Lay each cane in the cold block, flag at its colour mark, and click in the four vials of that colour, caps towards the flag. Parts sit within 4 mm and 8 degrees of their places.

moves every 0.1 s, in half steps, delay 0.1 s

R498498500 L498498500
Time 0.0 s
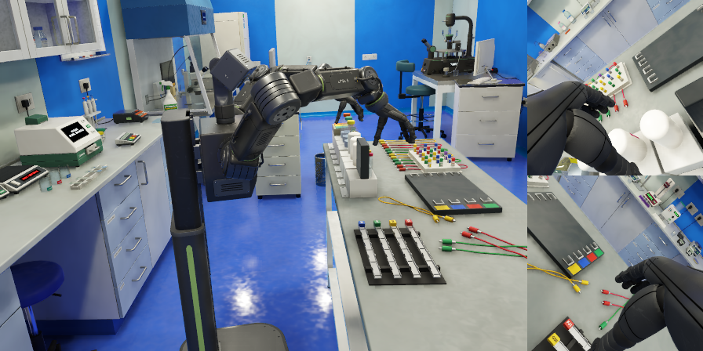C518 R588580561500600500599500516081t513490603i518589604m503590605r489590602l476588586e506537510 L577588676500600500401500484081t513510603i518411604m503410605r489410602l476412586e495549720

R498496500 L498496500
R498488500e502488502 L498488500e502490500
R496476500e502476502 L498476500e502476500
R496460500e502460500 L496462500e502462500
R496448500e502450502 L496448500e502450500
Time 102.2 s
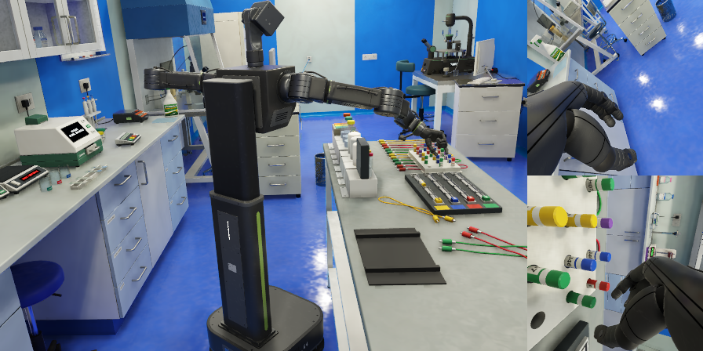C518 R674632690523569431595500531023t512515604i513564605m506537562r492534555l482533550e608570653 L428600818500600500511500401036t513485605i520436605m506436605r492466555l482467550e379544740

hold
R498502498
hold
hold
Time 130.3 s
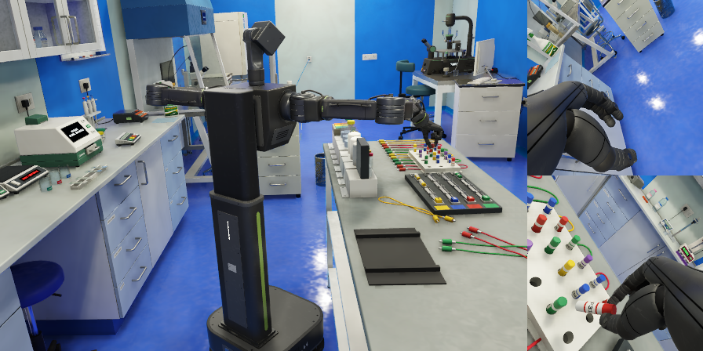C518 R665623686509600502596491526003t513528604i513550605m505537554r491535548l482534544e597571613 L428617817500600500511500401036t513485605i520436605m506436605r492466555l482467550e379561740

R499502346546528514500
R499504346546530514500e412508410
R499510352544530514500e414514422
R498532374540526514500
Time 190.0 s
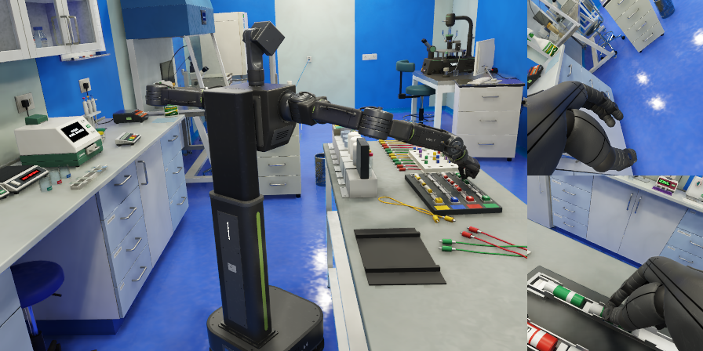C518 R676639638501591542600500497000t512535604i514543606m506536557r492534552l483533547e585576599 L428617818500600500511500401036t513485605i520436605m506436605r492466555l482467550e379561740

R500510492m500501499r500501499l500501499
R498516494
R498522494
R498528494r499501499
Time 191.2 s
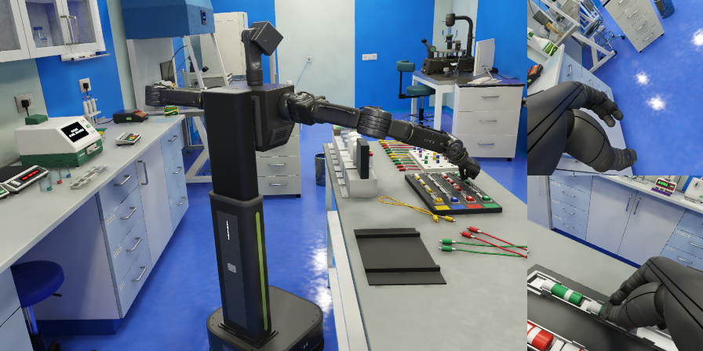C518 R676639637501591542600499498000t514535605i514543606m506537554r492536548l482535543e585576599 L427617818500600500511500401036t513485605i520436605m506436605r492466555l482467550e379562740

R510424576474476488500t499481500i498520500m500499507r500499504l501498506
R510442608468470486500t500481500i499522500m500499507
R512466630464466484500i499514500
R516482640464464484500r500500502
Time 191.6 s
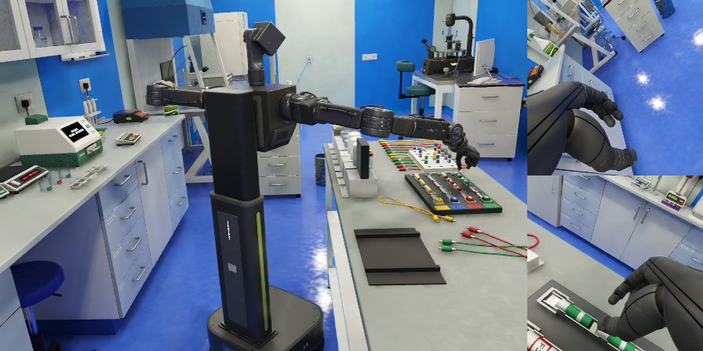C518 R678629648502595530599495510019t513518605i513562606m506536561r492535552l482533549e589574603 L428617817500600500511500401036t513485605i520436605m506436605r492466555l482467550e379561740

R517492642464464484500l500500501
R516496640464464484500i500500499r500500502
R514494640464464484500e560480590
R511494642464462482500e558478600 Le502494502
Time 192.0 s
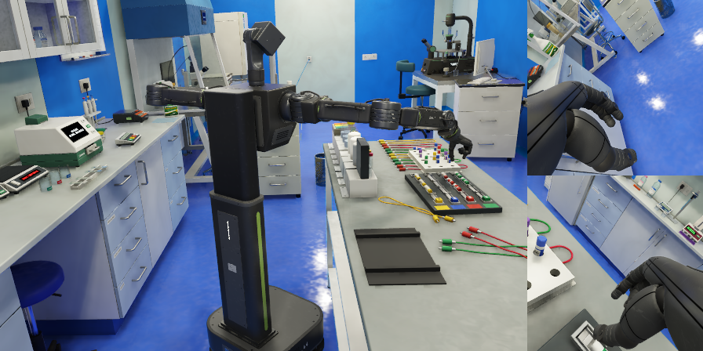C518 R681628669505599512595491530023t513514605i512564605m506536562r492535554l482533550e598571615 L428617818499600500511500401036t513485605i520436605m506436605r492466555l482467550e379561740

R511494642464462484500r500499501e554474610
R514494640464464482500
R514492640464464484500
R514494640464464482500
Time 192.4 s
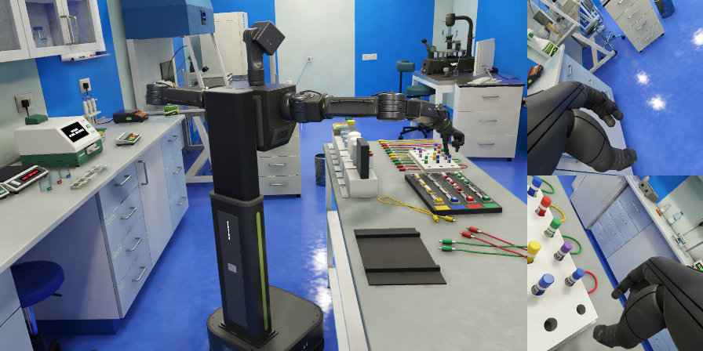C518 R683628690513599495586491550023t513514605i512564605m506536562r492534555l482533550e606567632 L428617818499600500511500401036t513485605i520436605m506436605r492466555l482467550e379561740

R512496640464464484500
R512496640464464482500
R510502634464464484500
R510518614472472486500
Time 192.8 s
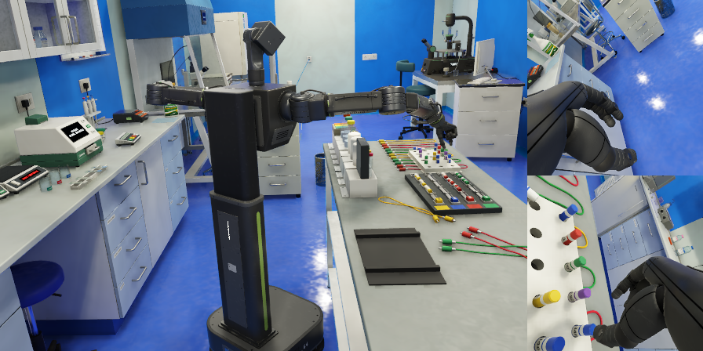C518 R686627711524595479574496567023t513514605i512564605m506536562r492534555l482533550e610567653 L428617818499600500511500401036t513485605i520436605m506436605r492466555l482467550e379561740

R506536586480480490500
R504534552
hold
hold
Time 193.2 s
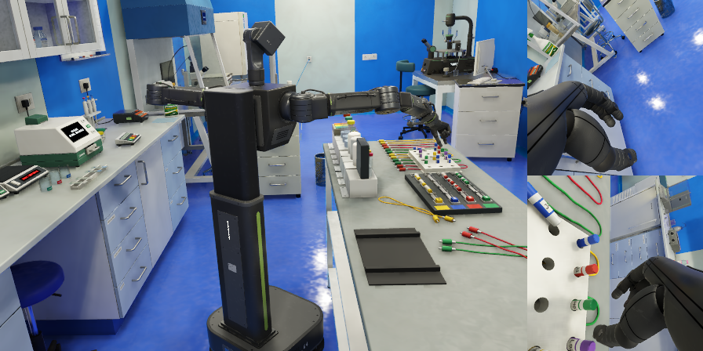C518 R687631724531591472567500574023t513514605i512564605m506536562r492534555l482533550e609571667 L428617818500600500511500401036t513485605i520436605m506436605r492466555l482467550e379561740

hold
hold
hold
hold
hold
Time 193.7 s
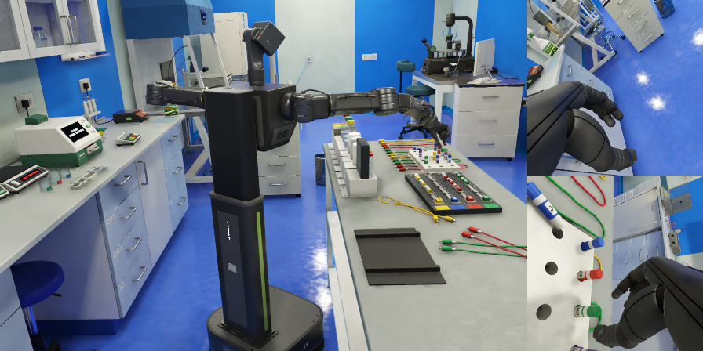C518 R687632725532590472566500575023t513514605i512564605m506536562r492534555l482533550e609571667 L428617818500600500511500401036t513485605i520436605m506436605r492466555l482467550e379561740

hold
R500498496
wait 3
R498514496t500503500i500498500
R498528496t500509500i500492500
R498534498t500512500i501489500
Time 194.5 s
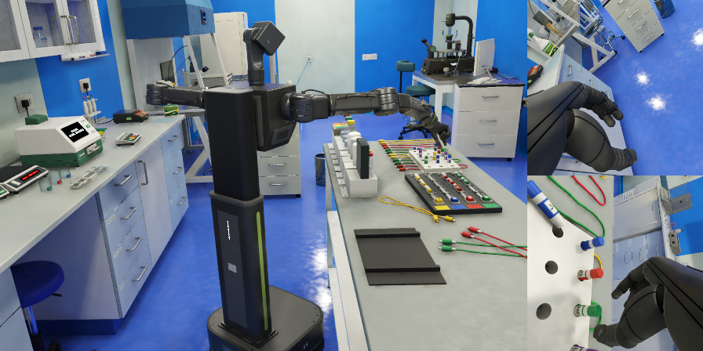C518 R688634724532590472566500575019t513517605i512562605m506536562r492534555l482533550e609572667 L428617818500600500511500401036t513485605i520436605m506436605r492466555l482467550e379561740

R498530498t500512500i501489500
R498522498t500502500i500497500
R498510498t500505499i500495499m500500499r500500499l500500499
Rt500503500i500497500m499500500r500500501l500499500
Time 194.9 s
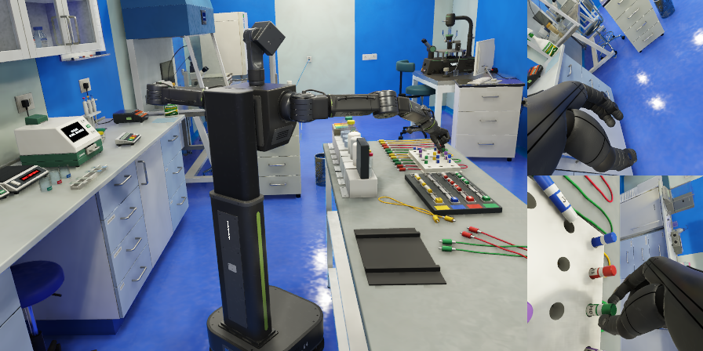C518 R688638724532590472566500575006t513526605i513553605m506536562r492534555l482533550e609574668 L428617818500600500511500401036t513485605i520436605m506436605r492466555l482467550e379561740

Rt500503499i500498499r500500501l501500500
Rt501506498i501495498m500500498r500500499l500500499
Rm500500497r500500497l501500498
Ri501494499
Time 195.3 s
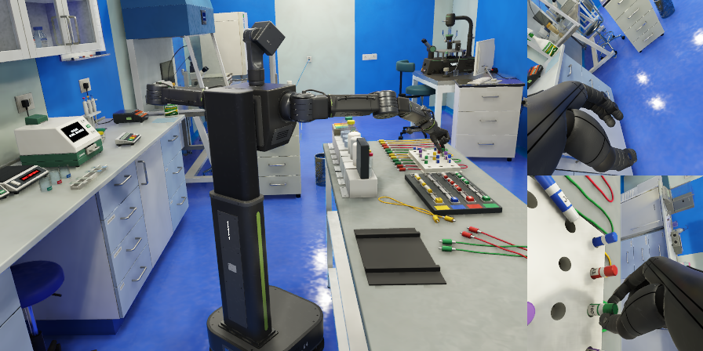C518 R687638724532590472566500575002t513529604i513551604m505536560r492534554l482533549e609574668 L428617818500600500511500401036t513485605i520436605m506436605r492466555l482467550e379561740

Rm500500497r500500498l501500498
R498494498t500505499r500500498l500500498
R498472498m500500497r500500498l500500498e502480498
R498442494502502502500t500506498r500500498l500500498
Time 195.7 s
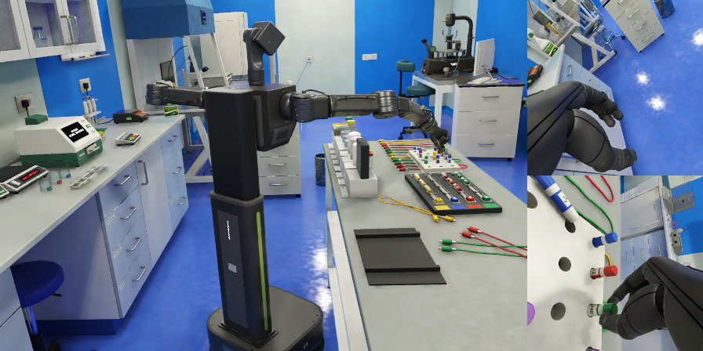C518 R687638724532590472566500575003t513528604i513550605m505536558r492534552l483533547e609574668 L428617818500600500511500401036t513485605i520436605m506436605r492466555l482467550e379561740

R498414474510508504500
R494402444518514508500t501507498i501494498m500501498r500501498l500501499
R492420404528522512500
R488450370534526516500
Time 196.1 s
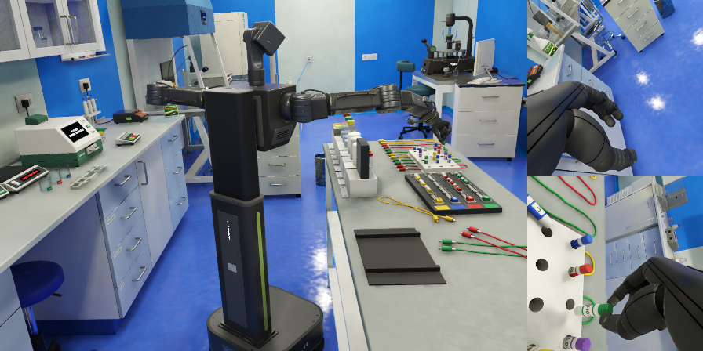C518 R687624718528593477571497571003t513529604i514550605m505537555r492534549l482533545e610566658 L428617818500600500511500401036t513485605i520436605m506436605r492466555l482467550e379561740

R487478348538530518500
R485494338540532518500r499501499l500501499e471504342
R483500336540532518500
R483502336540532518500
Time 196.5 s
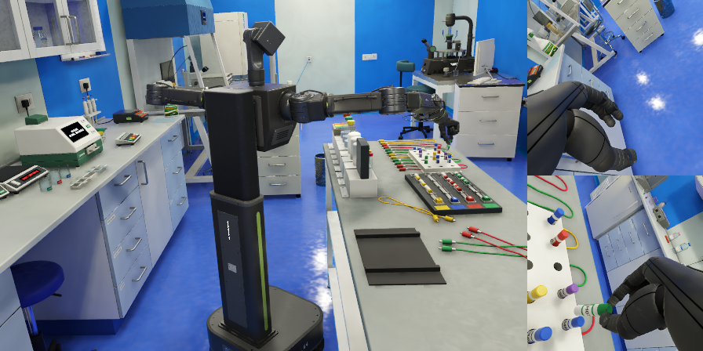C518 R685622696517598493581490557003t513529604i514550605m505537555r491535548l482534544e607566634 L428617818500600500511500401036t513485605i520436605m506436605r492466555l482467550e379561740

R481502336540532518500
R483502334540532518500
R483502334540532518500
R483502334540532518500
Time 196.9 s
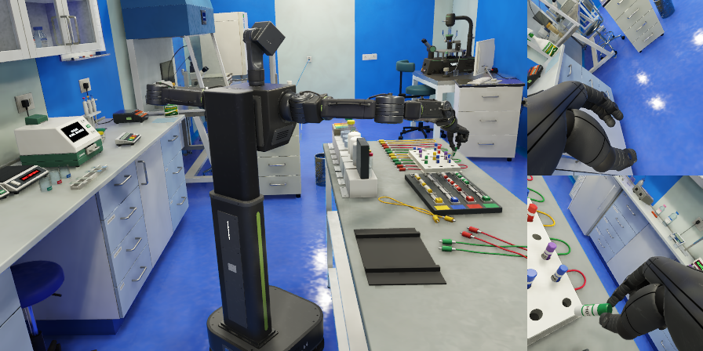C518 R682623671508599512591488540003t513529604i514550605m505537555r491535548l482534544e598570614 L428617818500600500511500401036t513485605i520436605m506436605r492466555l482467550e379561740

R481504336540532518500
R481504336540532516500
R481504336540532516500e432532434
R483504334540532516500 Le498506498
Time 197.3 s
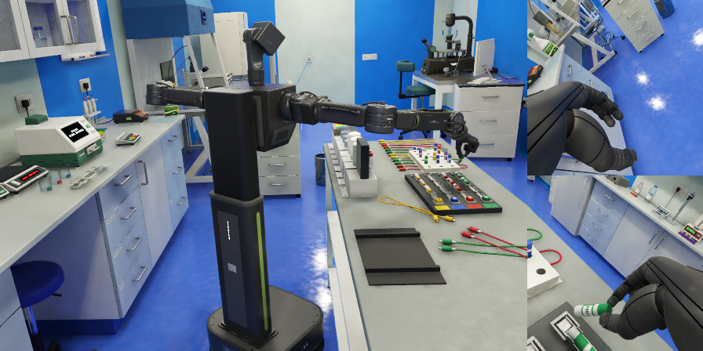C518 R679623647502595531597490522003t513529604i514550605m505537555r491535548l482534544e587574601 L428617817500600500511500401036t513485605i520436605m506436605r492466555l482467550e379561740

R483504336540532518500
R483512342540530518500
R484534368536528516500
R486558398528524512500
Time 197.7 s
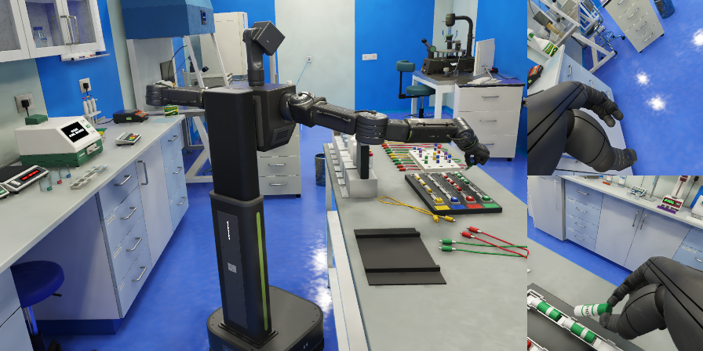C518 R677624626501587548600496506003t513529604i514550605m505537555r491535548l482534544e581578596 L428617817500600500511500401036t513485605i520436605m506436605r492466555l482467550e379561740

R492568438518516508500
R496566468
R498556488
R498548496
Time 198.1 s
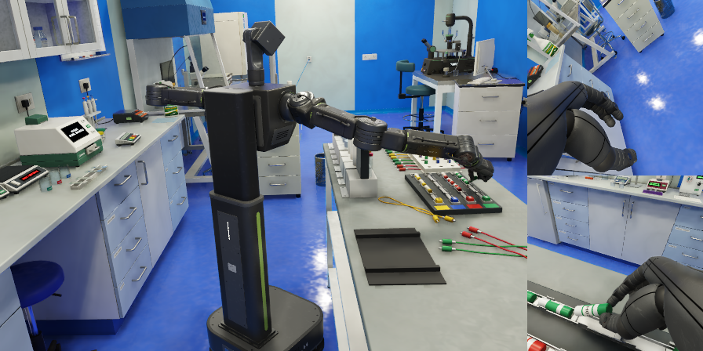C518 R676635616501582557600500497003t513529604i514550605m505537555r491535548l482534544e580584596 L428617817500600500511500401036t513485605i520436605m506436605r492466555l482467550e379562740

R498540500
R498532500
R500520500
R500510500
